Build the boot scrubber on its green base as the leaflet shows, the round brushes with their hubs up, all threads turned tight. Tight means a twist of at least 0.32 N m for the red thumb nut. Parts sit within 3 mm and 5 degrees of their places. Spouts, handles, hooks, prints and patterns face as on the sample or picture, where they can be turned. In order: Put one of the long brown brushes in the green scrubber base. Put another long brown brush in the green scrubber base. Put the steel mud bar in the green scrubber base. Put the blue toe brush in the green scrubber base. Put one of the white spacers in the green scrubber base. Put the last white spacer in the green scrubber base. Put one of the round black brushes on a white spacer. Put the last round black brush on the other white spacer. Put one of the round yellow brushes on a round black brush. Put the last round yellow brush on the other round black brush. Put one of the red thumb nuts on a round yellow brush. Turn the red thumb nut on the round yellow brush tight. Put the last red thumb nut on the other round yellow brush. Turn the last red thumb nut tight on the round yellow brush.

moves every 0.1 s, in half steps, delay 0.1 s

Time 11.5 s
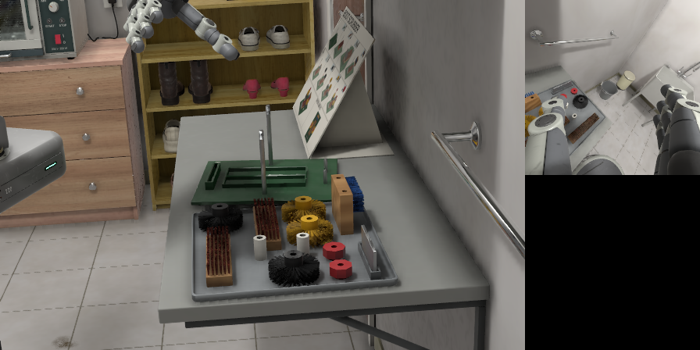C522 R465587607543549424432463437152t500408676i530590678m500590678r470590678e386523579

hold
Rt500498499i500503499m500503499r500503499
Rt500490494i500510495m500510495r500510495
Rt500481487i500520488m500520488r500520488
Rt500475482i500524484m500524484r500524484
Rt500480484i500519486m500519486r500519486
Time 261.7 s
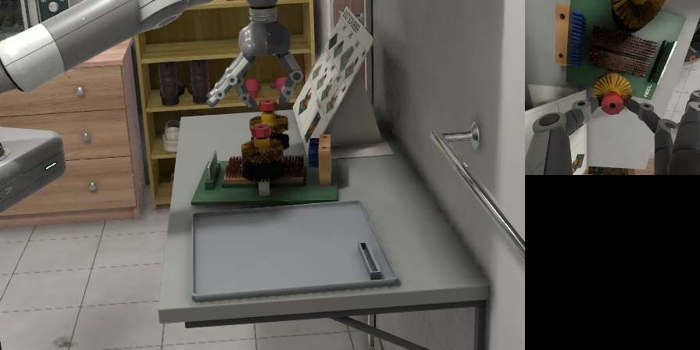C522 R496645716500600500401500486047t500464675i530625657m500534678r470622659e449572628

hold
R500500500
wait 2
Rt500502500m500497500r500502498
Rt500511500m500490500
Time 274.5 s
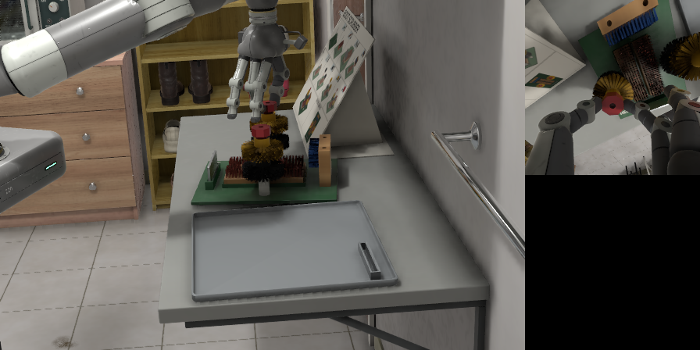C522 R495646716500600500442500418032t500472675i530595676m500527678r470595676e452576627

hold
R500498500501500498500
hold
hold
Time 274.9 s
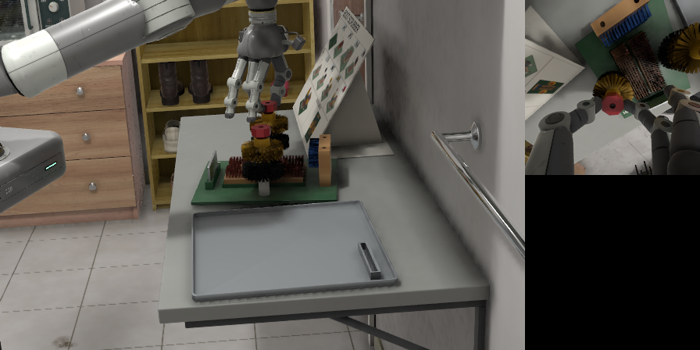C522 R495646716501600500438500421032t500471675i530595676m500527678r470595676e452577627

Rt500509497m500485495
R500496500500498500500t500501500m500498500
R500496500500486500500t500499500m500501500
R501498498500468500500t500497500m500502500
R501500498499440502500t500496500m500503500
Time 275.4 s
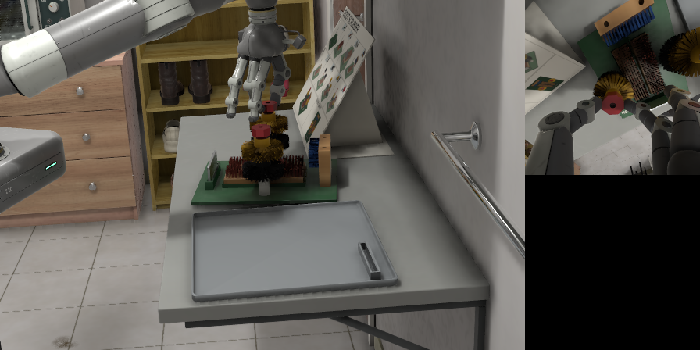C522 R496646716500600500445500417035t500470676i530595676m500529678r470595676e451576627

R501500498499416502500t500494500i500507497m500505500r500507497e499500502
R498500499500408500500i500518490r500518490
R498500499500406500500i500520488r500520488
R500498500500406500500i500518488r500516489e498498499
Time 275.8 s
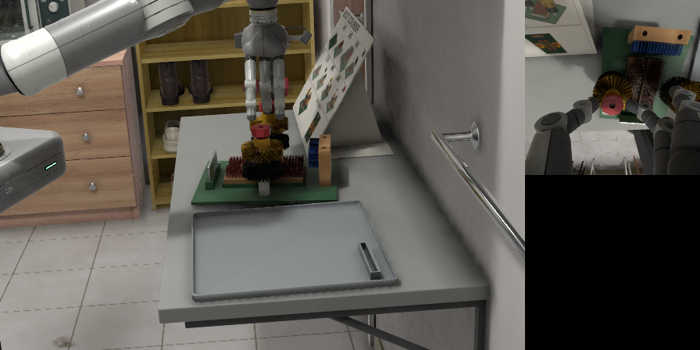C522 R496646716500600500504500400045t500465676i530606671m500533678r470607670e451575627

R500498500500404500500i500513490r500513490
R500500500500404500500i500509493r500509493
R498500499500406500500i500506495r500506495e500500500
R498500499500406500500
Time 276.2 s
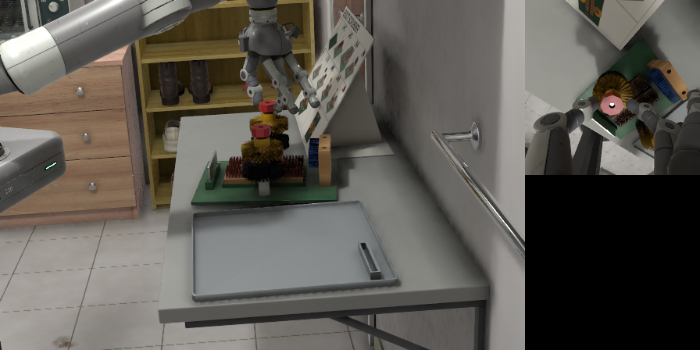C522 R496646716500600500571500429047t500464676i530622659m500534678r470622659e450574628

R501500498499406502500r500502499
R500496500500406500500e499498502
R499498502500406500500
R501500498500406500500
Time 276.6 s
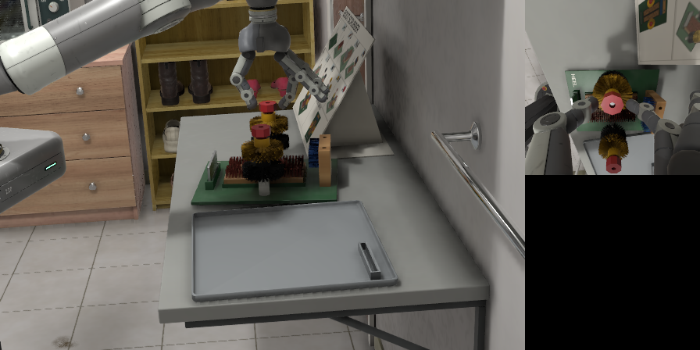C522 R495645716500600500600500494047t500464676i530624657m500534678r470625657e450574628

R500500500500406500500e500500500
R498498499500406500500
R500500500500406500500
R500498500500406500500e500500500
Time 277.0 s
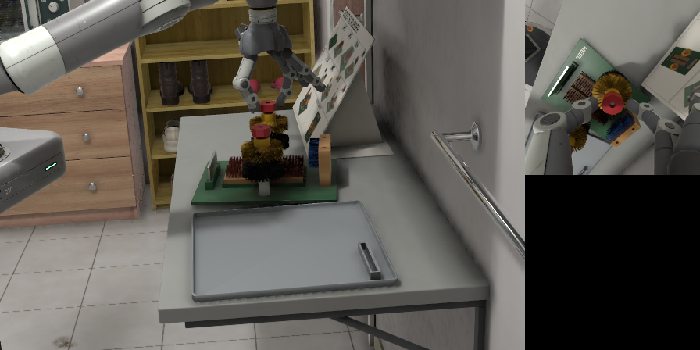C522 R496646716500600500578500562047t500464676i530624657m500534678r470625657e450573628

R500498500500406500500
R501500498500406500500
R498500499500406500500e500498500
R500498500498406499500
